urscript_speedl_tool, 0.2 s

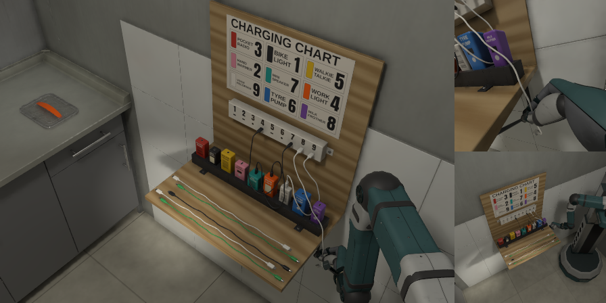R 287 1200 839, -58 59 56, 67 -4 74, 0, tips 14 40 125, 17 49 125, 6 44 68. Base. Camera 1989, 0 67 74, 100 0 0

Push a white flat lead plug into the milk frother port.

speedl(in_tool([-0.016, -0.013, -0.045, -0.05, -0.01, 0.03]), a=5)
rq_move(255)
set_thumb([0.000, 0.000, 0.000])
set_index([0.000, 0.000, 0.000])
set_middle([0.000, 0.000, -0.014])
set_base([0.000, 0.000, 0.00])
